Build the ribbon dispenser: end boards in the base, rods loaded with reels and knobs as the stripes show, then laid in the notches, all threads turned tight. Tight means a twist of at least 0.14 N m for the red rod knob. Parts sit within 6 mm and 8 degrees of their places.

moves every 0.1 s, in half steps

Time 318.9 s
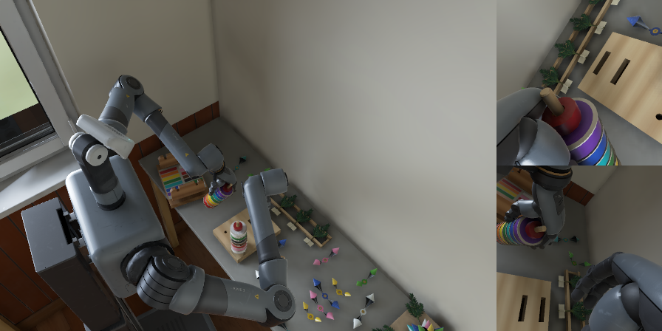C552 R509806452505599488487513598043t516517623i526576625m506577624r485577621e509767346 L468833480460591494414460468049t517487624i527420625m506422624r485430620e395740517

L539488486489508468500
L526488474489508468500
L514490460489508468500
L500490445488508470500
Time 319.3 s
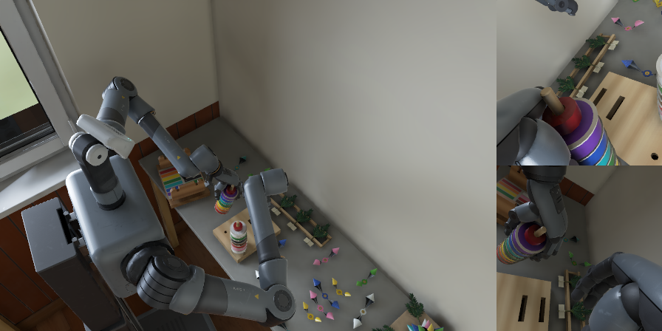C552 R509806452505599488487513598043t516517623i526576625m506577624r485577621e509767346 L475830472485598487404482478049t519487624i527420625m506423624r485430620e389742517

L490490436488508470500
L485498437490506472500e465526491
L486506443492506474500e469532489
L492516460493504481500e477534488
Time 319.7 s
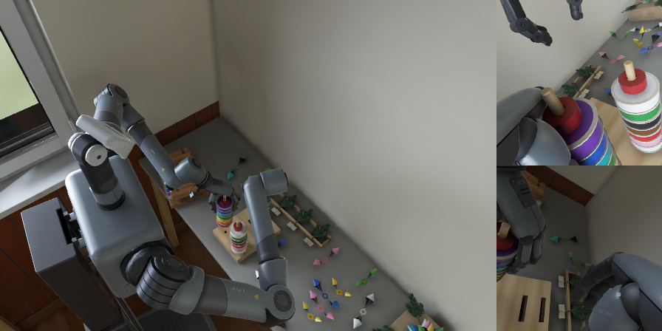C552 R509806452505599488487513598043t516517623i526576625m506577624r485577621e509767346 L473831459504598480401500483049t519487624i527420625m506423624r485430620e382747515

L495522477496502489500
L498514490499502496500
hold
hold
L500500500498500500500
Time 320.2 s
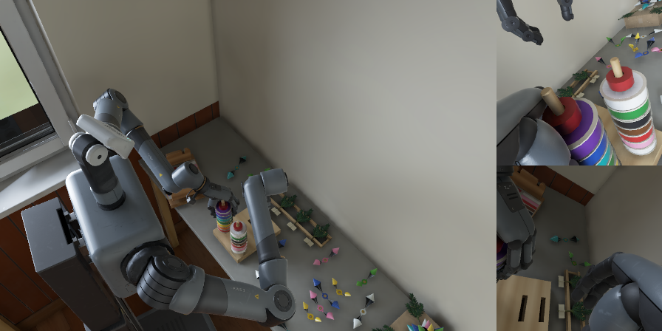C552 R509806452505599488487513598043t516517623i526576625m506577624r485577621e509767346 L473833457506598479401503484049t519487624i527420625m506423624r485430620e380751514

L498502500496500499500
L498502500496500501500
L498502498496500501500
L500500498
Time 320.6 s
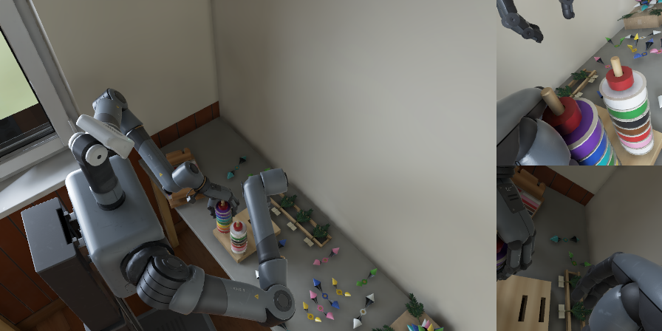C552 R509806452505599488487513598043t516517623i526576625m506577624r485577621e509767346 L472834457506597476401502484049t519487624i527420625m506423624r485430620e379751514

hold
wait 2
L500500500
L500504500
L498506500
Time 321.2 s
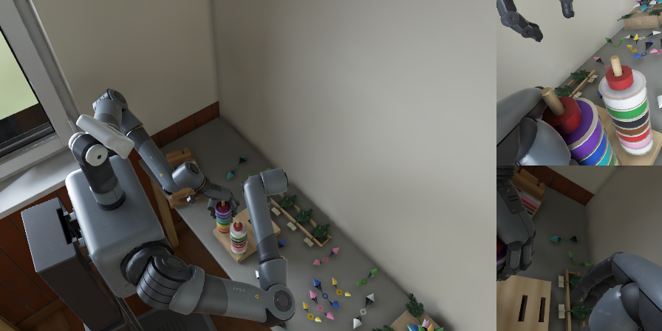C552 R509806452505599488487513598043t516517623i526576625m506577624r485577621e509767346 L472834457506597476401502484049t519487624i527420625m506423624r485430620e379752513

L498506500
L500506500
L500508500
hold
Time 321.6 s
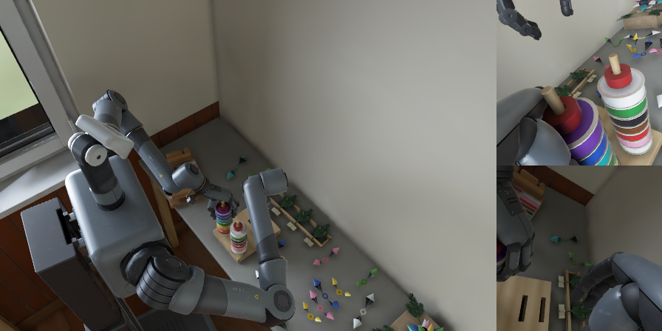C552 R509805452505599488487513598043t516517623i526576625m506577624r485577621e509767346 L472835456506597476401502484049t519487624i527420625m506423624r485430620e379752513

L500506502
L500504502
L500502502
hold
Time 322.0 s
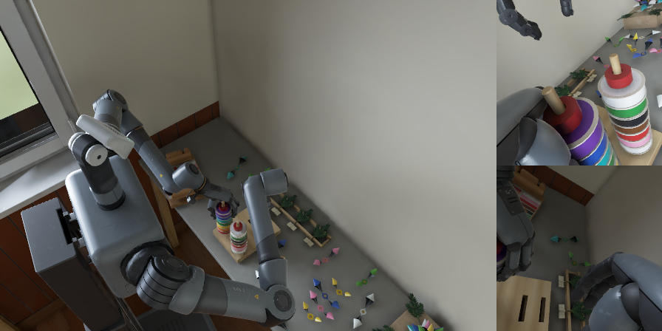C552 R509806452505599488487513598043t516517623i526576625m506577624r485577621e509767346 L472835457506597476401502484049t519487624i527420625m506423624r485430620e379752513

L498500498
hold
L498500500
L498498502
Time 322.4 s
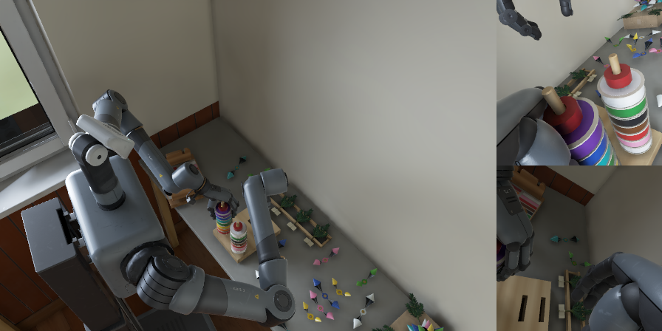C552 R509806452505599488487513598043t516517623i526576625m506577624r485577621e509767346 L472835456506597476401502484049t519487624i527420625m506423624r485430620e379752513

hold
L500502502
L500504500
L500506500
hold
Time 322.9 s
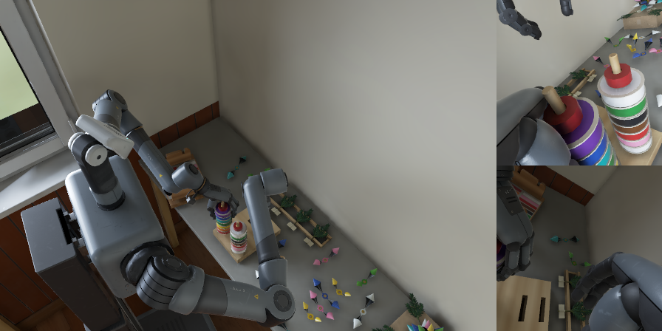C552 R509805452506599488487513598043t516517623i526576625m506577624r485577621e509767346 L472835456506597476401502484049t519487624i527420625m506423624r485430620e379752513

Lt506459488m500509499
L501504504
L503502505
L502502500
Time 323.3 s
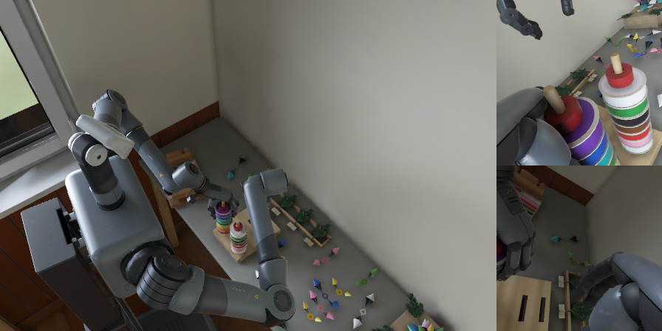C552 R509806452505599488487513598043t516517623i526576625m506577624r485577621e509767346 L472835457506597476401502484049t521487624i527420625m506423624r485430620e379752513

L502500498
L502500498
L503498496t503459487
L503498496
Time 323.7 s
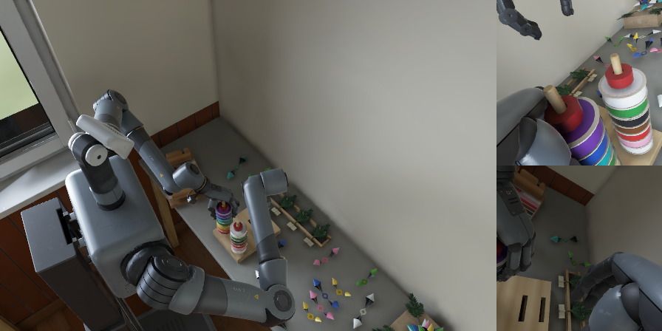C552 R509806452505599488487513598043t516517623i526576625m506577624r485577621e509767346 L473835457506597476401502484049t521487624i527420625m506423624r485430620e380752513

L503500496
L500502498
L500504500
L500506500
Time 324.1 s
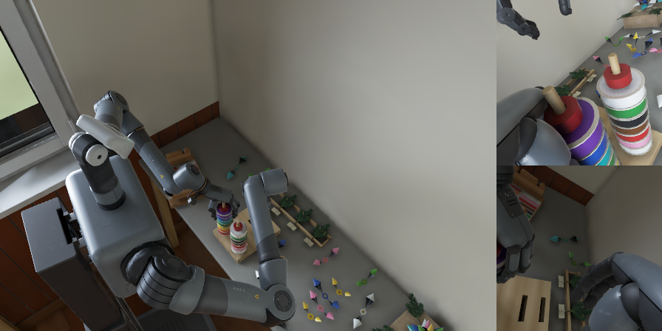C552 R509806452505599488487513598043t516517623i526576625m506577624r485577621e509767346 L473836456506597476401502484049t520487624i527420625m506423624r485430620e380753513

L500506500
L500506500
L500506500
L500506500
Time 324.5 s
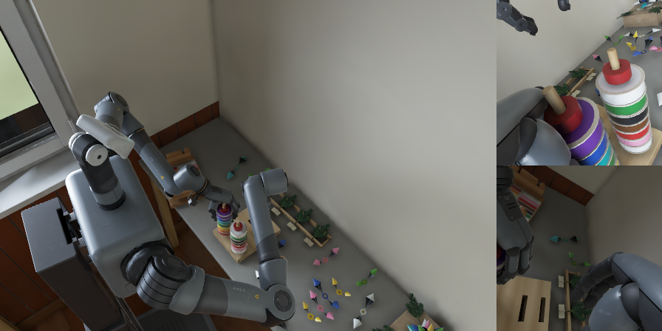C552 R509806452505599488487513598043t516517623i526576625m506577624r485577621e509767346 L473837456506597476401502484049t520487624i527420625m506423624r485430620e380755513

L500506500
L500506500
L500506500
L500506498500500502500
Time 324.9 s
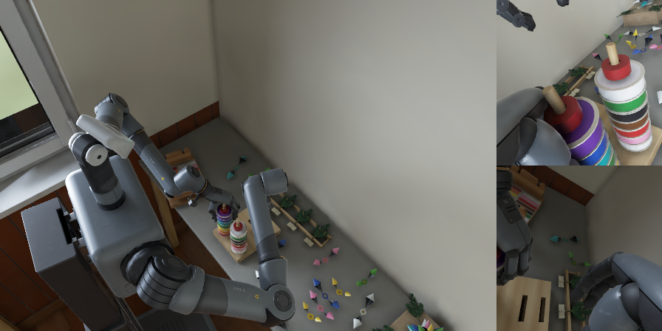C552 R509806452505599488487513598043t516517623i526576625m506577624r485577621e509767346 L473839456506597476401502484049t520487624i527420625m506423624r485430620e380756512

L500506498
L500506500
L498506500
L498506500
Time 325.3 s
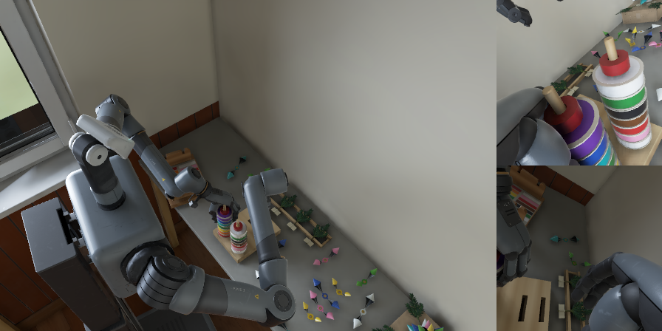C552 R509806452505599488487513598043t516517623i526576625m506577624r485577621e509767346 L473841456505597476401501484049t520487624i527420625m506423624r485430620e381757512

L500506500
L500508500
hold
L500508500
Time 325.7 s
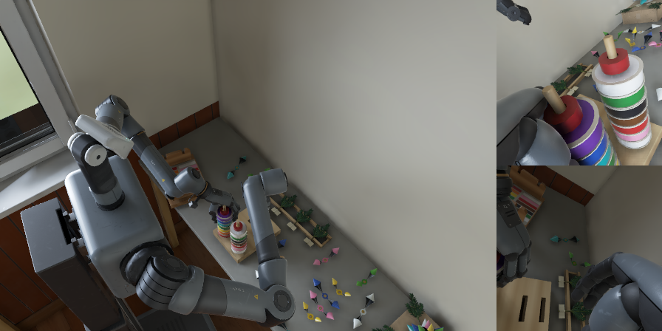C552 R509805452506599488487513598043t516517623i526576625m506577624r485577621e509767346 L473841456505597476401502484049t520487624i527420625m506423624r485430620e381757512

hold
L498506502
hold
L500506500500500502500
L500500500500500500500t503459488m500509498
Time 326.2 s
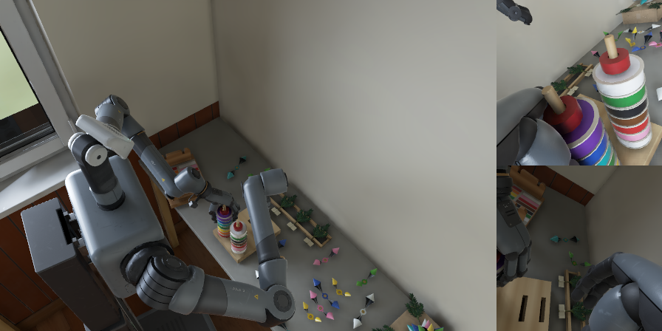C552 R509806452505599488487513598043t516517623i526576625m506577624r485577621e509767346 L473841456505597476401501484049t520487624i527420625m506423624r485430620e381757512

hold
L500500500
R500500500
hold
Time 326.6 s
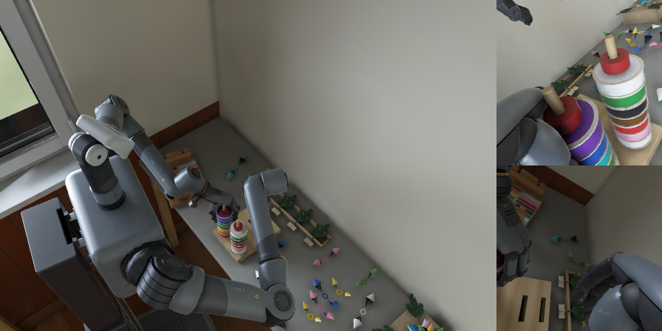C552 R509806452505599488487513598043t516517623i526576625m506577624r485577621e509767346 L473841456505597476401502484049t518487624i527420625m506423624r485430620e380757512

Lt503469493i498521496m500507498
Lt501489499i499507500m500503500
Lt500501500i500499500m500499500r500499500
Lt500501500i500499500r500498500
Lt500501500i500498500m500498500r500497500
Lt500501500i500498500m500498500r500497500
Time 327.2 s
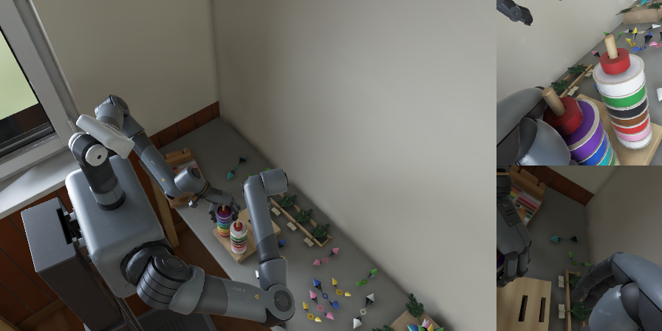C552 R509806452505599488487513598043t516517623i526576625m506577624r485577621e509767346 L473841456505597476401502484054t518490624i527418625m506421625r485428620e380757512

Lt500505499i501495500m500494500r499493500
Lt500510499i501488500m500489500r499485501
Lt499513499i501485500m500486500r498482501
Lt499508500i501491500m500491500r499486500
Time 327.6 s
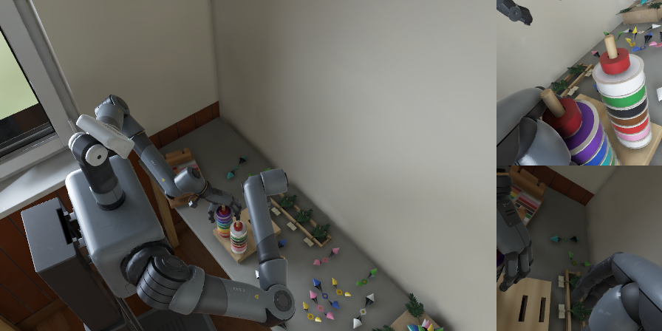C552 R509806452505599488487513598043t516517623i526576625m506577624r485577621e509767346 L473841456505597476401502484078t518501623i528404625m506408625r484411621e380757512

Lt499502501i500499500
Li500503500r500497500
Li500503500
Lt500499500
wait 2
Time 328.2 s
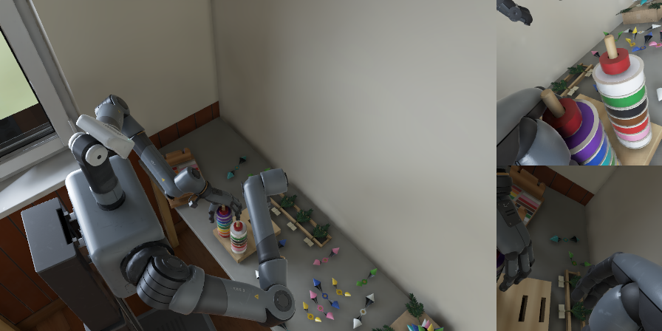C552 R509806452505599488487513598043t516517623i526576625m506577624r485577621e509767346 L473841456505597476401502484078t517501624i528406625m506406625r483406621e380757512

L499498504
L497488518
L495478536
L490468551500500502500
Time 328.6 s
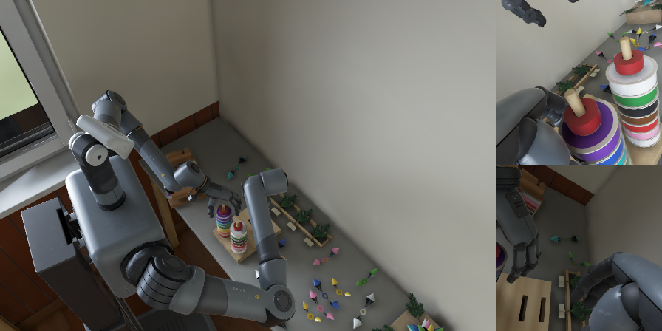C552 R509806452505599488487513598043t516517623i526576625m506577624r485577621e509767346 L472838462505597476401501484078t517501624i528406625m506406625r483406621e379753513

L489462559499502504500t500498500i500502500m500503500r500502500
L492464553497504508500t500492500i499508500m500508500r501508500
L496472542494506515500t500489500i499511500m500512500r501511500
L498478528490510523500t500489500i499511500m500512500r501511500
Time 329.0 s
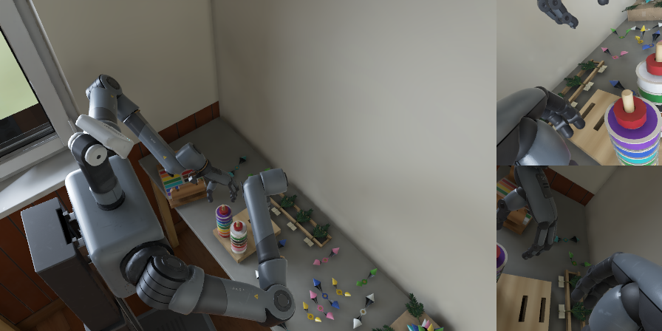C552 R509806452506599488487513598043t516517623i526576625m506577624r485577621e509767346 L470830472496596472401493488060t517492624i527415625m506416625r484415621e378738516

L499482518488512526500t500490500i499511500m500512500r501511500
L500484510487514530500t500490500i499511500m500512500r501512500
L501486508487514532500t500491500i500505500m500505500r500505500e560450507
L499484508487514532500t500492500i499506500m500504500r500506500e560462503
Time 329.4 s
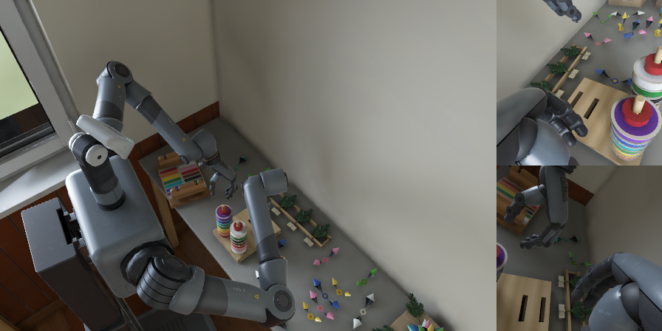C552 R509806452505599488487513598043t516517623i526576625m506577624r485577621e509767346 L470827475473590465404471500038t517481624i526426625m506427625r485426621e389726517

L499484508487516532500t500493499i499507499m500504499e559474501
L499486506487516532500t499500500i500503500m500502500r500503500
L501486506487516532500t500496499i500503499m500502499
L501488506487514532500t500501500i500498500m500499500
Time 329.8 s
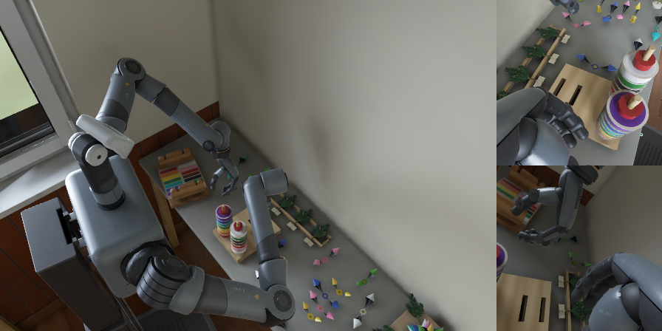C552 R509806452505599488487513598043t516517623i526576625m506577624r485577621e509767346 L469823476448577461415450514029t517476623i526431624m506430624r485429621e400723517

L499488504487514530500
L499488504485516530500t500501500
L497488506486516528500
L491494509487516518500
